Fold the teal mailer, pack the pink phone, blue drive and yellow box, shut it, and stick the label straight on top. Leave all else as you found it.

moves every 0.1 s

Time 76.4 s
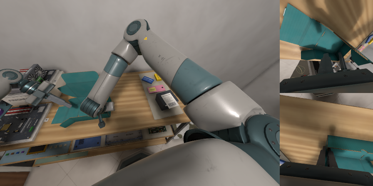C551 R446644333493588548401500485008e500538350 L395626325562578492556464574000e346576246 E476550

L535499506513516508500
L534498506513516508500
L535498506513517507500
L535498507513517507500
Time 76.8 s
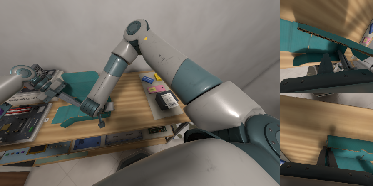C551 R446644333493587548401500485008e500538350 L408626328552585494573459554000e348576251 E476550

L534499507513517507500
L534499508514516508500
L534499508514516508500e510497521
L535499508513516507500
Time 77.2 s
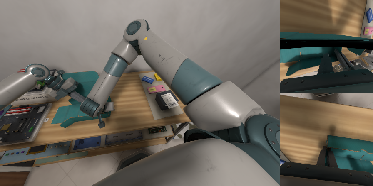C551 R446644333493587548401500485008e500538350 L420626331542591499587460530000e351575258 E476550

L534500509513517507500
L534500509513517507500
L535501510513516507500
L542506514509511505500
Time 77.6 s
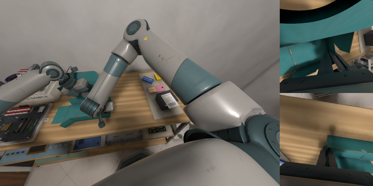C551 R446644333493587548401500485008e500538350 L432626334534594506594466505000e355575266 E476550

L546511517506507503500
L535510513
L518505506
hold
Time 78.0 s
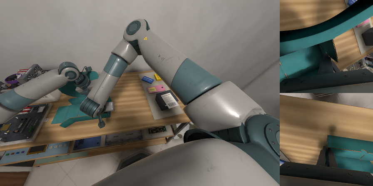C551 R446644332493587548401500485008e499537350 L444630339532594508595468497000e362578274 E476550

hold
hold
hold
hold
R502498500
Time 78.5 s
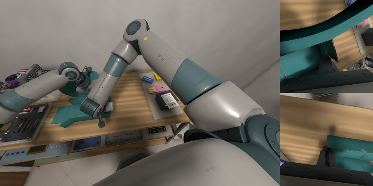C551 R446644332493587548401500485008e500538350 L444630339532594509595468497000e362578275 E476550

hold
hold
hold
R501499499500500501507 L501503499
L501508499500500501500
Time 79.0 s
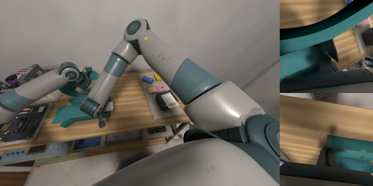C551 R446644333493588548401500485008e500537350 L444630339532594509595468497000e362578275 E476550

L501511499
L501511499
L501511499
L501513499
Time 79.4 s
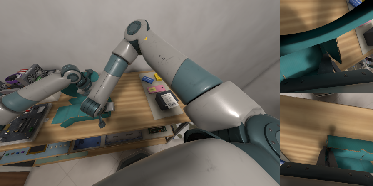C551 R446644333493587548401500485009e500538350 L444633339532594509595468497000e363580274 E476550

L501517499
L501521499
L501521499
R501498500500500500507
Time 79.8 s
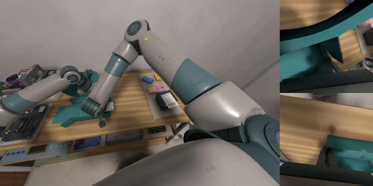C550 R446645334493587548401500485009e500538351 L444634340533594510594467497000e362581274 E476550

hold
hold
hold
hold
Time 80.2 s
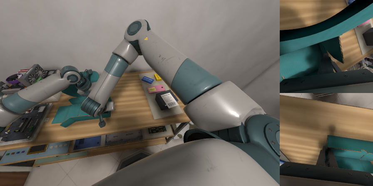C550 R446644334493587548401500485009e500538352 L444634340534594510594467497000e362581274 E476550

hold
hold
hold
R501498499500500500490 L497497498e499492502
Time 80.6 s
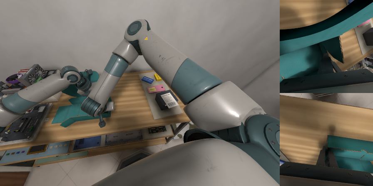C550 R446644334493587548401500485009e500538352 L444634340534594509594467497000e362581274 E476550

L489478496
L471470492
L455471488
L443483484
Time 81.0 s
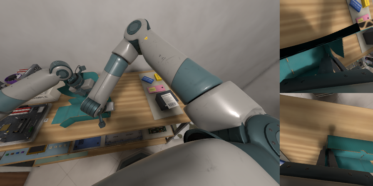C551 R446644332493588548401500485009e500537350 L435626337532594509595468497000e357575268 E476550

R500499499500500500526 L439491484
L439497485499499500500
R501497500 L442499486498497500500
R502483496 L450499487495492499500e485492471
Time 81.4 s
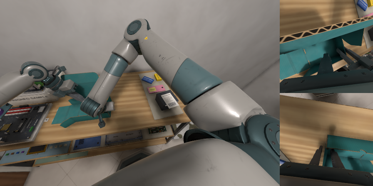C551 R446644333493588548401500485035e500537350 L412624332532594508595468499000e348573254 E476550

R502467491e502475496 L458499489493486498500
R500456488499500502500e505467495 L463499490491481497500
R495457488498499503465 L464500490490480496500
R481468493494499508500 L464499491490480496500
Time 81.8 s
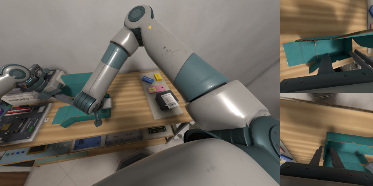C551 R445631329491588547401498485030e502527349 L397624328535594506591465521000e344570245 E476550

R468483498491498512500 L464499491490480496500
R462502503488498515500 L465499491490480496500
R465518504488498516500 L465500491490480496500
R477532505488498517500 L465500493490480496500
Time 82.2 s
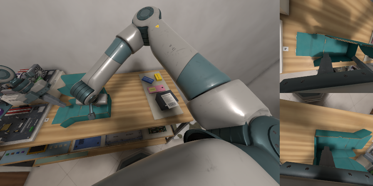C551 R433629329476591535403480484000e509531354 L384624325539592503580464548000e342569239 E476550

R489541504488498517500 L464499495491480497500
R499546504490498514500 L464499499491480497500
R503546504493498510500e528550513 L465499503490481497500
R503537503496499506500e516536506 L466500509490480496500
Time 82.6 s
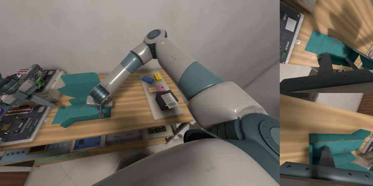C551 R430645331459589522409462486000e520550360 L370624324543590502563468571000e341569237 E476550

R502526501 L467501513490480496500
R502517500 L469501518491480496500
R502514499 L473502522491480496500
R502512499 L480504528491480497500
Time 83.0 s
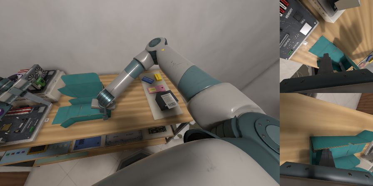C551 R430652332457588521410459486000e522557361 L358626330548588503541475588000e344569245 E476550

L487507532490480497500
R502511499 L498510534490481497500
L509511534490480497500
L517511531490480497500
